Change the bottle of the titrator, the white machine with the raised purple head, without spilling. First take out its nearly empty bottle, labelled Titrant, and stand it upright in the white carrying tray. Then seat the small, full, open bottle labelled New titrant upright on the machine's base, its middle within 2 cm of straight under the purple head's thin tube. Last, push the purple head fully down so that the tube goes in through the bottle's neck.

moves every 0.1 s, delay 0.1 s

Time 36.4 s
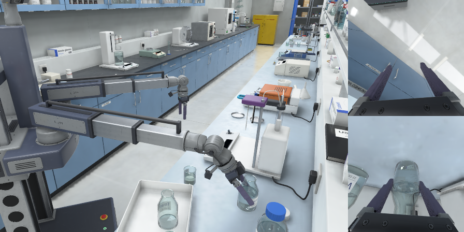C524 R574663434558581492515500599069e514611449 L516675643500600500469500595080e492611636

R498481501e499484501 L499482500e500484500
R498485501e499489501 L499487500e500489500
Re499496501 L499495501e500496500
Le500501500
hold
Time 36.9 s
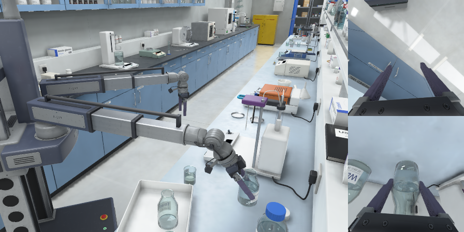C524 R574658434558581491515500599069e514607449 L516669643500600500469500595080e492607635

hold
R499497509500500499500
R499496520
R499496531499501499500
R499496539499501499500
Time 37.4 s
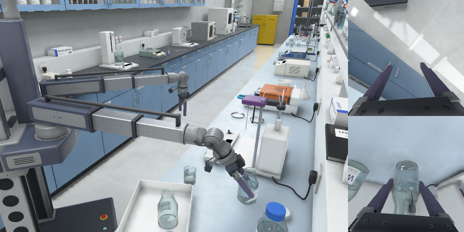C524 R574657440559580491515500599069e513607456 L516670643500600500469500595080e492607636

R499495546500501499500
R500495549500501498500
R502495550500501498500
R504495551500501498500
R506494551500501498500
